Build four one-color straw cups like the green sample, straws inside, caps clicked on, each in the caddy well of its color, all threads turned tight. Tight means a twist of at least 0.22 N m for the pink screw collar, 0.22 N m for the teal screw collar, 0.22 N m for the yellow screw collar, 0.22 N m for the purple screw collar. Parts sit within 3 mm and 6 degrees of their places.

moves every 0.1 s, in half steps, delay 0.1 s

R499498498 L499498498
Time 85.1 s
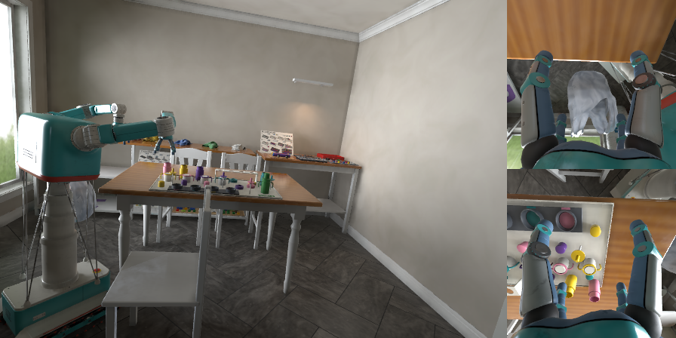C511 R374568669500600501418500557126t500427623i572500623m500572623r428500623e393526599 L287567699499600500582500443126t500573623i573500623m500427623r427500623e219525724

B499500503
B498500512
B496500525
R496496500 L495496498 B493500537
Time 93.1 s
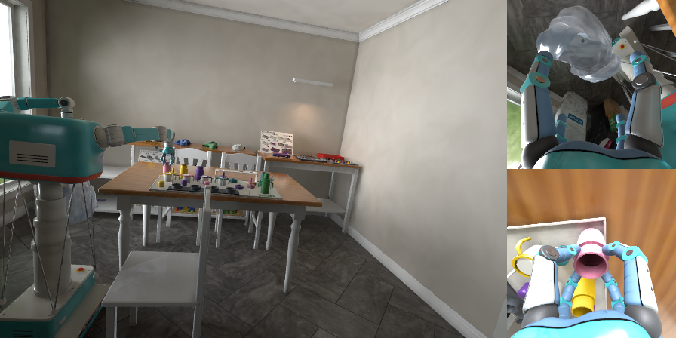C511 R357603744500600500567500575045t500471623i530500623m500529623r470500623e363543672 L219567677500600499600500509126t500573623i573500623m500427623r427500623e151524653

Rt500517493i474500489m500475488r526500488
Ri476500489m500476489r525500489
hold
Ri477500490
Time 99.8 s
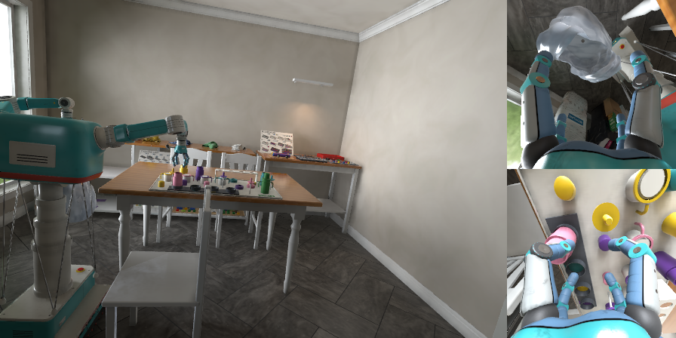C511 R395590688501600503572497569065t500461623i540500623m500540623r461500623e403524615 L219567677500600499600500509126t500573623i573500623m500427623r427500623e151525653

R484498618508520499500
R484496618508520499500
R486498617508522499500
R486498613507520497500
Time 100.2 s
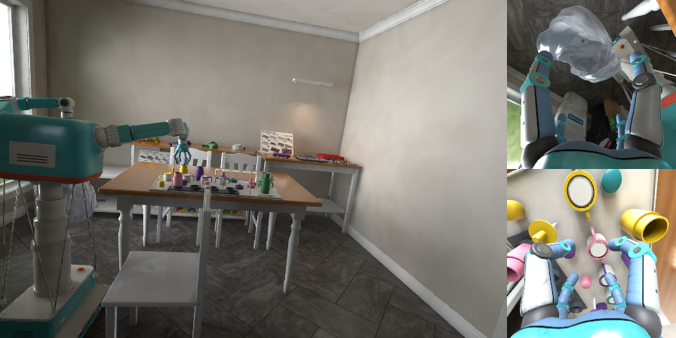C511 R391590715502600508582493557065t500461623i540500623m500540623r461500623e396529638 L219567677500600499600500509126t500573623i573500623m500427623r427500623e151525653

R487500599507518497500
R491504581506514500500
R496510551504510500500
R499514526504506499500
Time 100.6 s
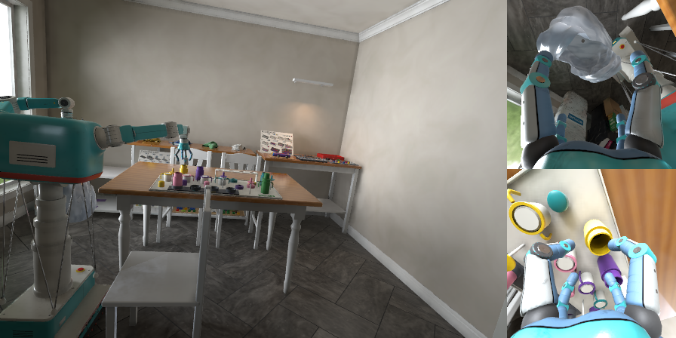C511 R388591738504599512589491544065t500461623i540500623m500540623r461500623e379536660 L218567677500600499600500509126t500573623i573500623m500427623r427500623e151525653

R502508510
R501500502
hold
hold
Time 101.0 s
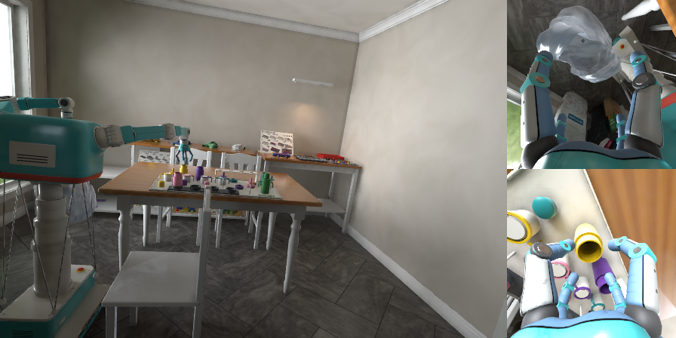C511 R388593741505599513590490543065t500461623i540500623m500540623r461500623e378537662 L219567677500600499600500509126t500573623i573500623m500427623r427500623e151525653

hold
hold
hold
R500510500
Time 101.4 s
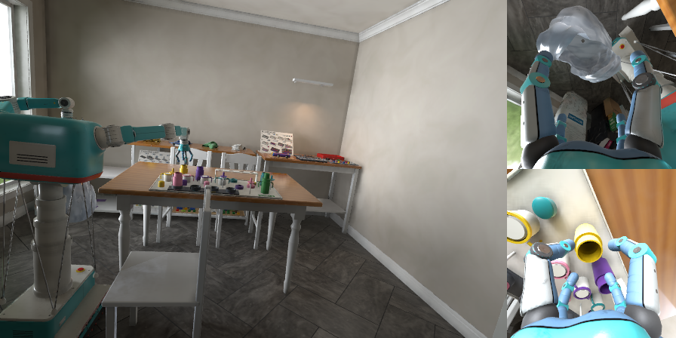C511 R388593741505599513590490543065t500461623i540500623m500540623r461500623e378537662 L219567677500600499600500509126t500573623i573500623m500427623r427500623e151525653

R502524499
R502532499
R501534497e499508503
R499528498e498506501
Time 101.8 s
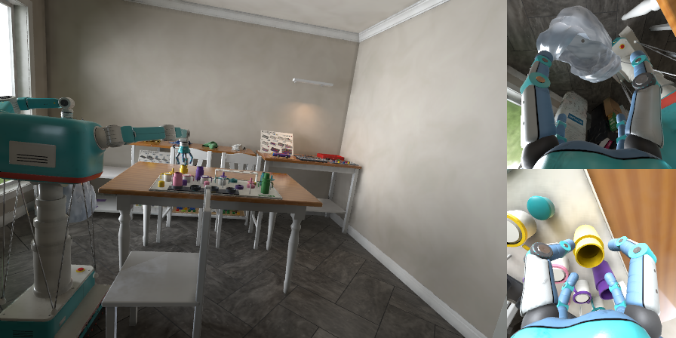C511 R388598741505599513590490543065t500461623i540500623m500540623r461500623e378540662 L219567677500600499600500509126t500573623i573500623m500427623r427500623e151525653

R499520498
R499512498
hold
hold
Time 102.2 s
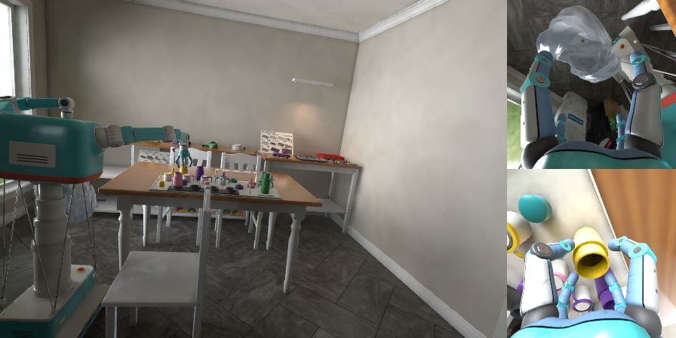C511 R388603741505599513590490543065t500461623i540500623m500540623r461500623e378541662 L219567677500600499600500509126t500573623i573500623m500427623r427500623e151525653

Rt500504500i496500500m500496500r504500500
Ri495500500m500495500r505500500
Rt500505500r505500500
Rt500505500i495500500m500495500r505500500
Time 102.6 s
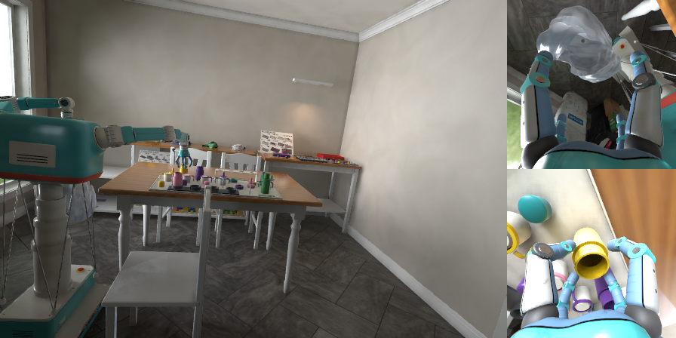C511 R388603741505599513590490543061t500463623i537500623m500537623r463500623e378541662 L219567677500600499600500509126t500573623i573500623m500427623r427500623e151525653

Rt500504500i495500500m500495500r505500500
Rt500504500i495500500m500495500r505500500
Rt500504500i495500500m500495500r505500500
Rt500504500i495500500m500495500r505500500
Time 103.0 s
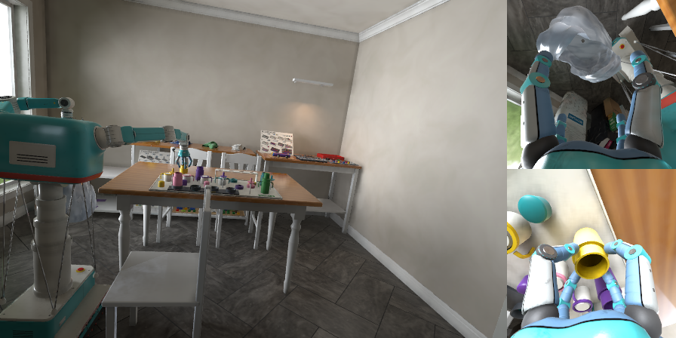C511 R388603741505599513590490543050t500468623i532500623m500532623r468500623e378541662 L219567677500600499600500509126t500573623i573500623m500427623r427500623e151525653

Rt500504500i495500500m500495500r505500500
Rt500501500i499500500m500499500r502500500
Rt500507498i489500497m500490497r511500496
Rt500513495i480500492m500480492r520500492
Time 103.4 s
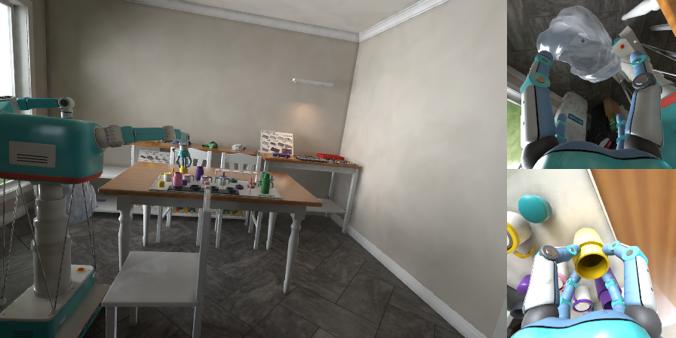C511 R388603741505599513590490543046t500470623i530500624m500530623r471500624e378541662 L219567677500600499600500509126t500573623i573500623m500427623r427500623e151525653

Rt500517492i475500488m500475488r525500488
Rt500517493i476500489m500476489
hold
Rt500516494m500477490
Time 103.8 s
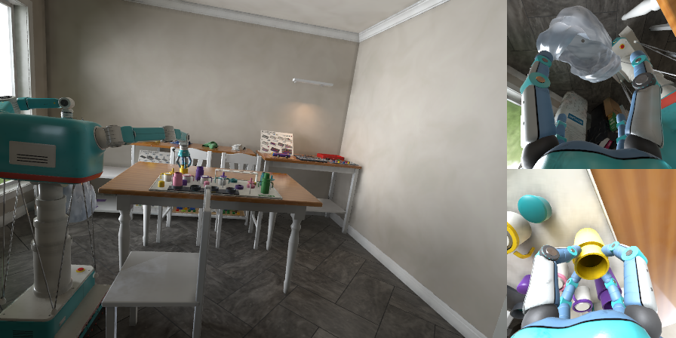C511 R388603741505599513590490543042t500472622i528500622m500528622r473500623e378541662 L219567677500600499600500509126t500573623i573500623m500427623r427500623e151525653

hold
R499494498
R499478498
R501464497
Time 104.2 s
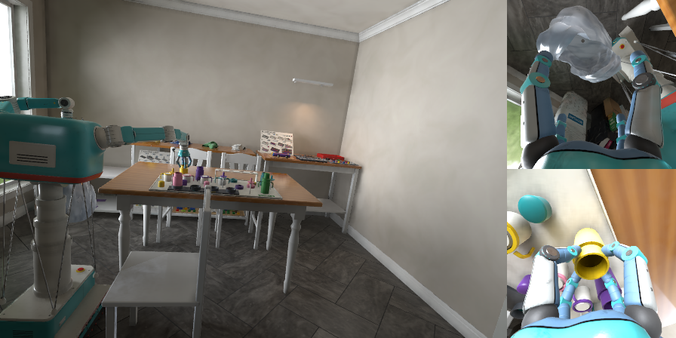C511 R388603741505599513590490543042t500472622i528500623m500528622r473500623e378541662 L219567677500600499600500509126t500573623i573500623m500427623r427500623e151525653

R501462497
R500468500
R500480500
R499490498
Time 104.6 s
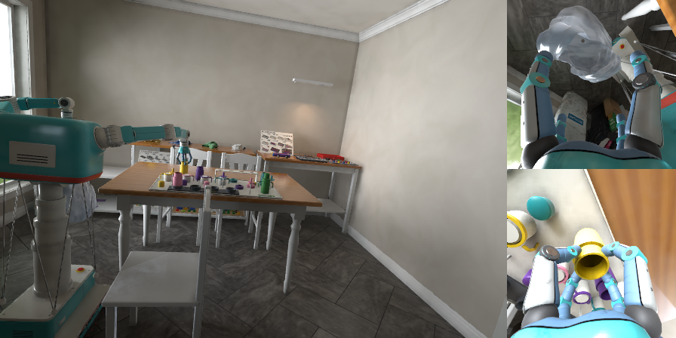C511 R388596741505599513590490543042t500472622i528500623m500528622r473500623e378538662 L219567677500600499600500509126t500573623i573500623m500427623r427500623e151525653

hold
hold
hold
hold
hold
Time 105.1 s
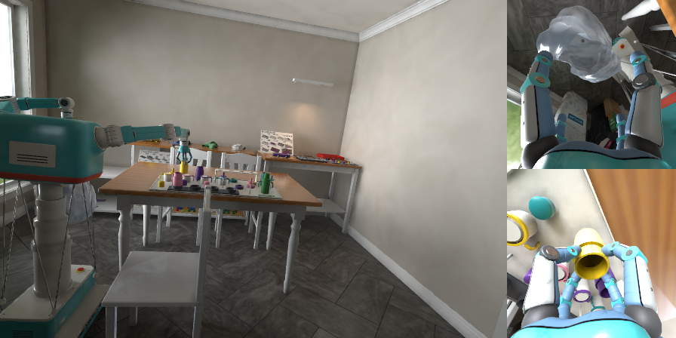C511 R388595741505599513590490543042t500472622i528500623m500528622r473500623e378538662 L219567677500600499600500509126t500573623i573500623m500427623r427500623e151525653

R502480495
R509464490
R528454472
R548456451
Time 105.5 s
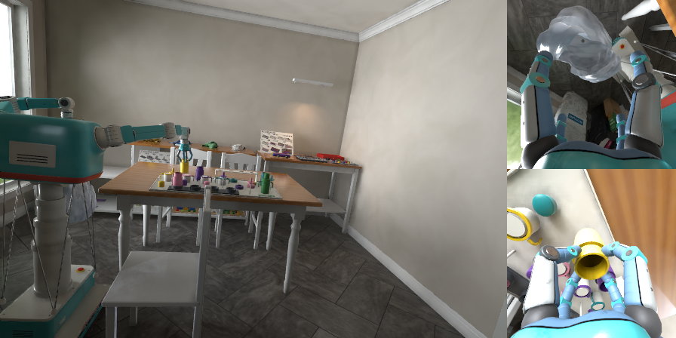C511 R390591740505599513590490543042t500472623i528500623m500528622r473500623e379536661 L218567677500600499600500509126t500573623i573500623m500427623r427500623e151525653

R564468434498500501500
R573484424
R578496420
R578502420
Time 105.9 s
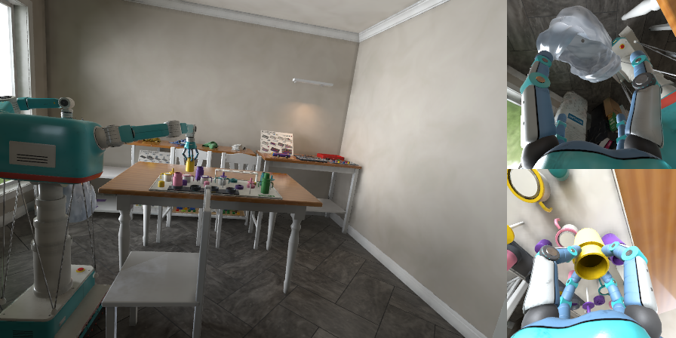C511 R404586725505599512590490543042t500472623i528500623m500528622r473500623e390532649 L219567677500600499600500509126t500573623i573500623m500427623r427500623e151525653

R578502420498500501500
R578502420
R578504420498500501500
R578504420
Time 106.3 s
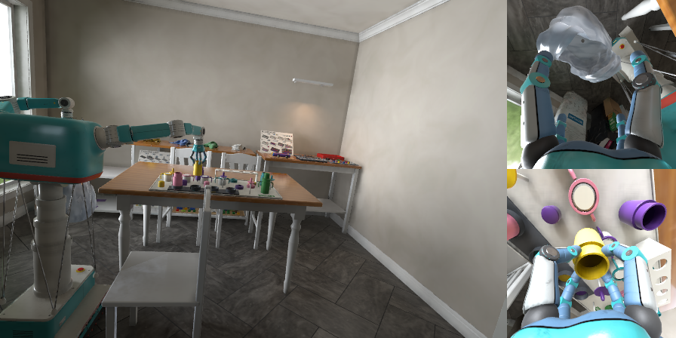C511 R422587708505599511590491543042t500472622i528500623m500528622r473500623e399530633 L219567677500600499600500509126t500573623i573500623m500427623r427500623e151525653

R579504422498500501500
R577504423
R575504423
R572506427
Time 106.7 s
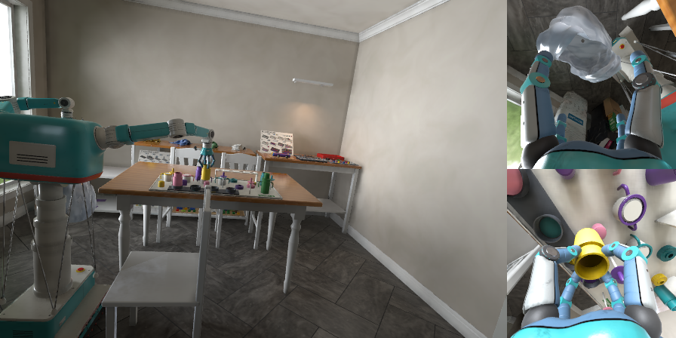C511 R439589690504599510590492543042t500472622i528500623m500528622r473500623e402528622 L219567677500600499600500509126t500573623i573500623m500427623r427500623e151525653

R563508437498500501500
R549510449
R532512466
R520510479
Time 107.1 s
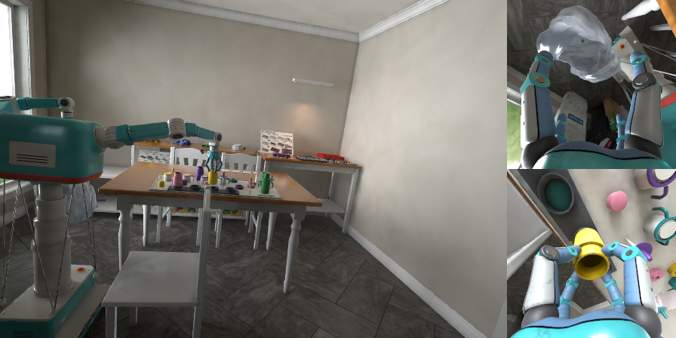C511 R452592677504599509590492543042t500472622i528500623m500528622r473500623e404528617 L219567677500600499600500509126t500573623i573500623m500427623r427500623e151525653

R509506490
hold
hold
hold
hold
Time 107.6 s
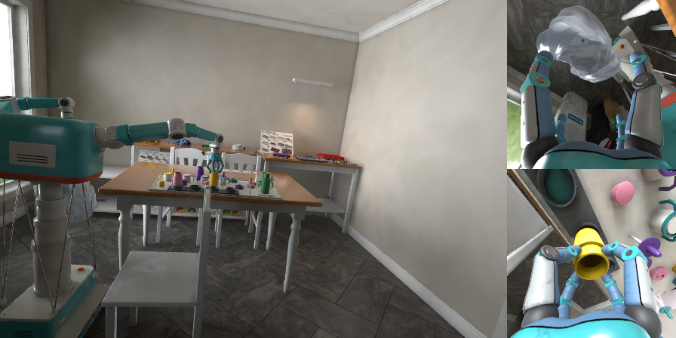C511 R453593676504599509590492543042t500472622i528500623m500528622r473500623e404529617 L219567677500600499600500509126t500573623i573500623m500427623r427500623e151525653

R500496500
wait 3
R500502500
R501508502
R501512502
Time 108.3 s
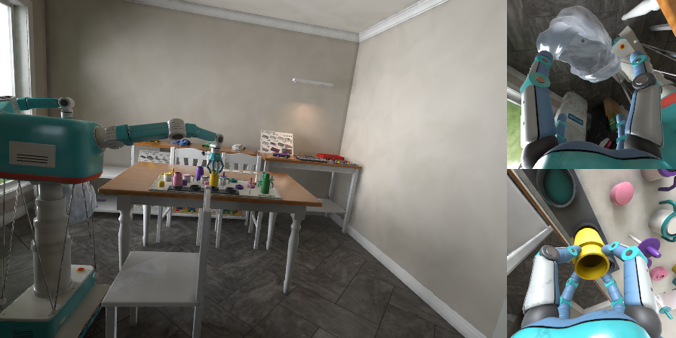C511 R453594676504599509590492543042t500472622i528500623m500528622r473500623e404529617 L219567677500600499600500509126t500573623i573500623m500427623r427500623e151525653

R500514500
R499520498
R499526498
R502522499t500516493i477499489r524499489
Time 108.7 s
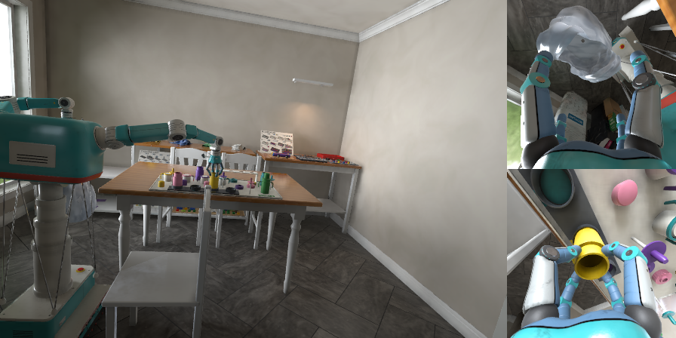C511 R453598676504600509590492543042t500472622i528500623m500528622r473500623e404530618 L219567677500600499600500509126t500573623i573500623m500427623r427500623e151525653

R500514500i477499489r524499489
R499506498i477499489r524499489
Ri477499489r524499489
Ri477499490r524499490
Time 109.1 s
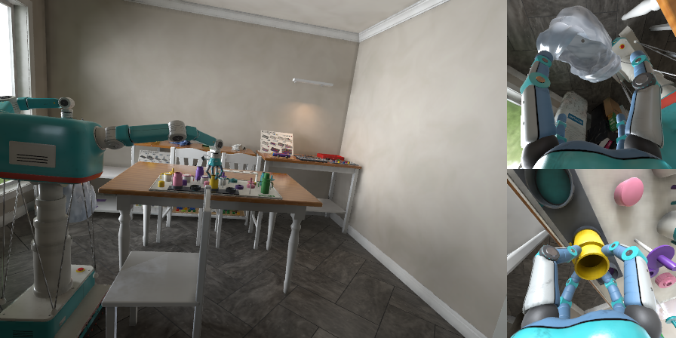C511 R453601676504600509590492543042t500472622i528500622m500528622r473500623e404531619 L219567677500600499600500509126t500573623i573500623m500427623r427500623e151525653

Ri477499490r524499490
Rt500512495i482499493m500482493r518499493
Rt500504499i494500498m500494498r507500498
Rt500499500i501500500m500501500r499500500
Rt500498500i502500500m500502500r498500500
Rt500497500i503500500m500503500r497500500
Rt500496500i504500500m500504500r496500500
Rt500491500i509500500m500509500r490500500
hold
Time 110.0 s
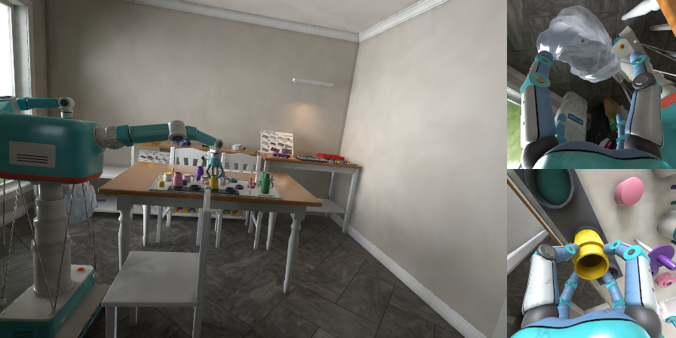C511 R453601676504599509590492543049t500468623i532500623m500531623r469500623e404531619 L219567677500600499600500509126t500573623i573500623m500427623r427500623e151525653

hold
Rr497500500
hold
hold
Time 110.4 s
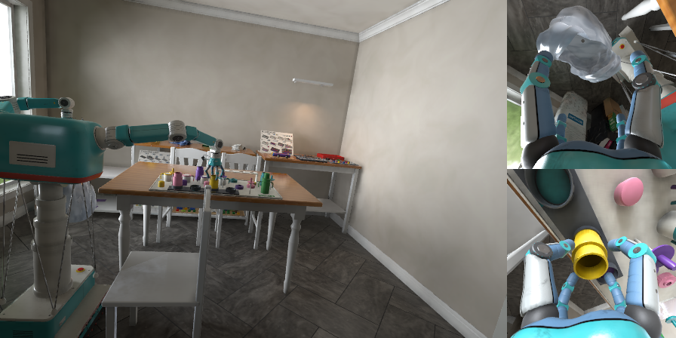C511 R453601676504599509590492543065t500461623i539500623m500539623r461500623e404531619 L219567677500600499600500509126t500573623i573500623m500427623r427500623e151525653

R498480501t500496500i505500500m500505500r495500500
R493460505500498500500t500495500
R473446519500494500500
R449444535497488499500
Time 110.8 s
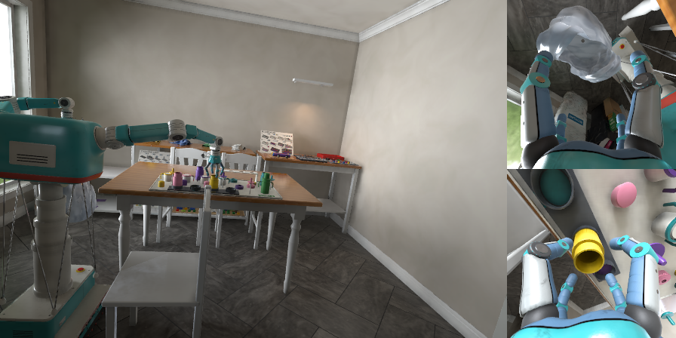C511 R452596678504599509589492544072t500457623i543500623m500542623r457500623e404530618 L219567677500600499600500509126t500573623i573500623m500427623r427500623e151525653

R428462552496482500500
R415486563494480502500
R408504568494478502500
R407512569494478502500
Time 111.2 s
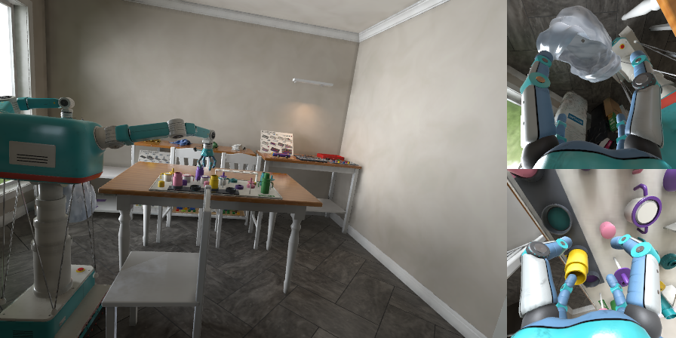C511 R436590690503600506583494556074t500456623i544500623m500543623r456500623e403528620 L219567677500600499600500509126t500573623i573500623m500427623r427500623e151525653

R408516566496478501500
R408518566496478501500
R411520565494478502500
R414522561496478501500e473516564
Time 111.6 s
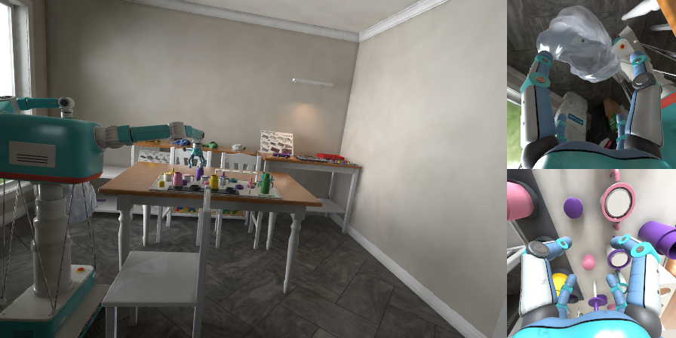C511 R415594705501600503572497569074t500456623i544500623m500543623r456500623e400532631 L219567677500600499600500509126t500573623i573500623m500427623r427500623e151525653

R430528551498482501500
R446530538498488501500
R468530521498492501500
R484524508
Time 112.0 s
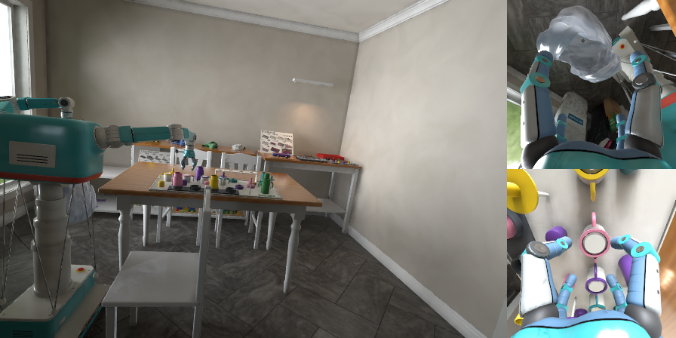C511 R401601715500600500563500578074t500456623i544500623m500543623r456500623e395536643 L219567677500600499600500509126t500573623i573500623m500427623r427500623e151525653

R496512501
hold
hold
R499498498
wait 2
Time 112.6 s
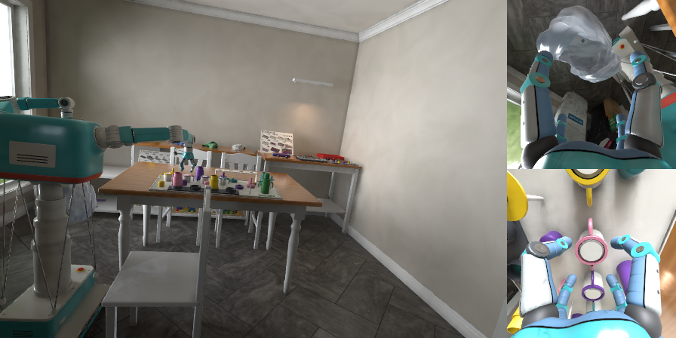C511 R400604716500600500562500578074t500456623i544500623m500543623r456500623e394538645 L219567677500600499600500509126t500573623i573500623m500427623r427500623e151525653

hold
R501508497
R501520497
R499526498
R500528500
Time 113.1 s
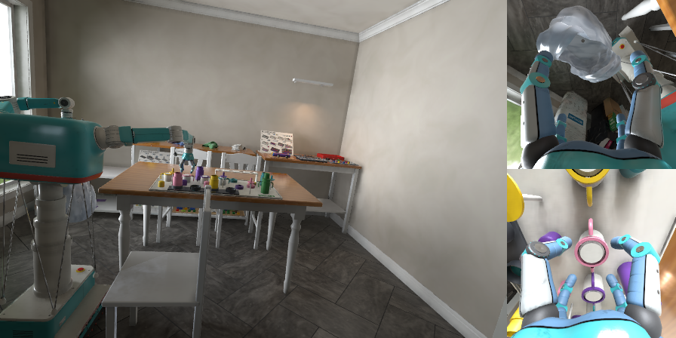C511 R400606716500600500562500578074t500456623i544500623m500543623r456500623e394539645 L219567677500600499600500509126t500573623i573500623m500427623r427500623e151525653

R500524500
R501518497
hold
hold
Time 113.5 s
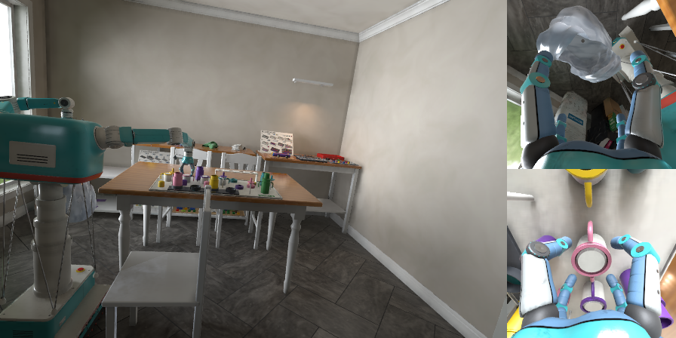C511 R400612716500600500562500578074t500456623i544500623m500543623r456500623e393542645 L219567677500600499600500509126t500573623i573500623m500427623r427500623e151525653

Rt500504500i496500500m500496500r504500500
Rt500505500i495500500m500495500r505500500
R499498498r505500500
Rt500505500i495500500m500495500r505500500
Rt500505500i495500500m500495500r505500500
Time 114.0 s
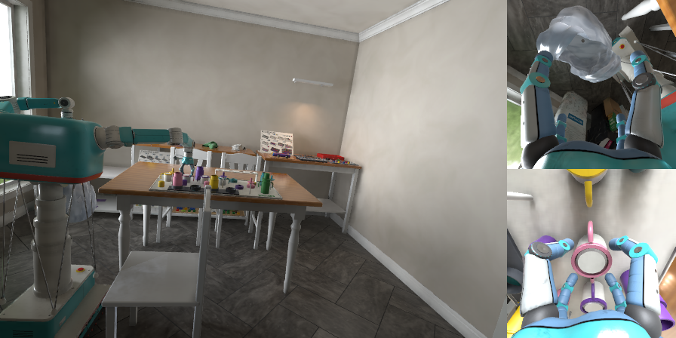C511 R400612716500600500562500578067t500460623i540500623m500540623r460500623e393542645 L219567677500600499600500509126t500573623i573500623m500427623r427500623e151525653

Rr505500500
Rt500504500i496500500m500496500r505500500
Rt500504500i496500500m500495500r505500500
Rt500499500i499500500m500501500r501500500
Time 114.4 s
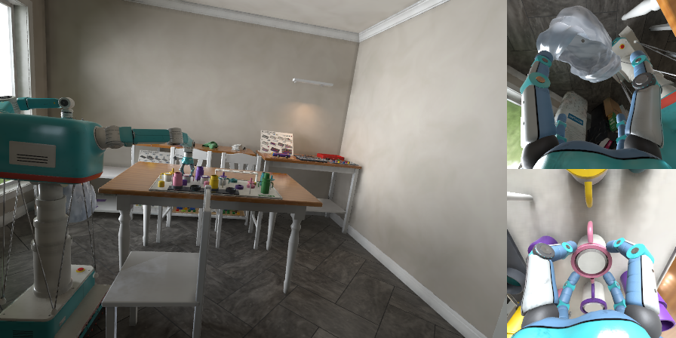C511 R400612716500600500562500578057t500465623i536500623m500535623r465500623e394542645 L219567677500600499600500509126t500573623i573500623m500427623r427500623e151525653

Rt500508498i488500497m500488497r513500496
Rt500517495i476500492m500476492r525500491
Rt500524491i467500486m500467486r533500485
hold
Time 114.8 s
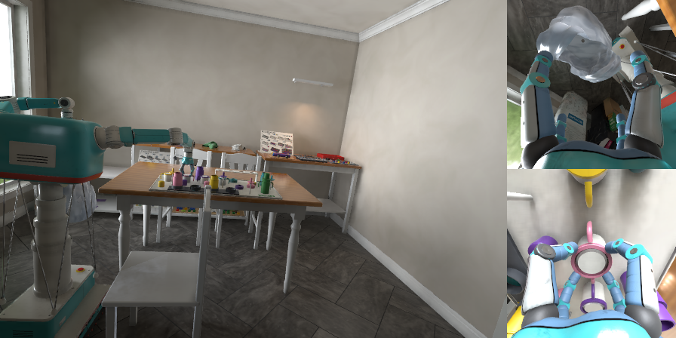C511 R400612716500600500562500578054t500466623i534500623m500533622r467500623e394542645 L219567677500600499600500509126t500573623i573500623m500427623r427500623e151525653

hold
R499476498500498500500
R500454496501494502500
R501426485501482502500
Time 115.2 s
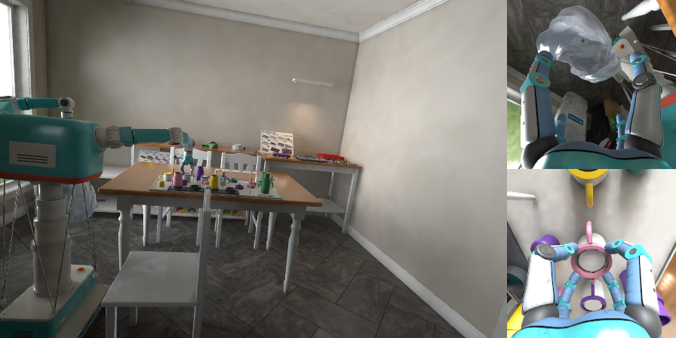C511 R400608716500600500561500579053t500467622i533500622m500533622r467500622e394540644 L219567677500600499600500509126t500573623i573500623m500427623r427500623e151525653

R498410468499466503500
R498412451498444505500
R497428437498426507500
R497448431498418507500
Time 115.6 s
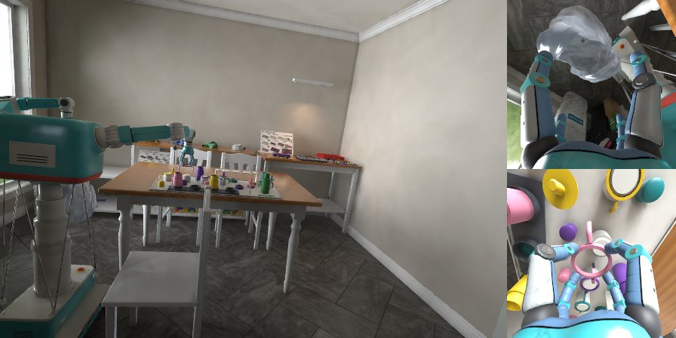C511 R399592708497600499532502595053t500467622i533500622m500533622r467500622e397534638 L218567677500600499600500509126t500573623i573500623m500427623r427500623e151525653

R496464429498416507500
R496476429499416509500
R498482428502414510500
R498484428502414512500
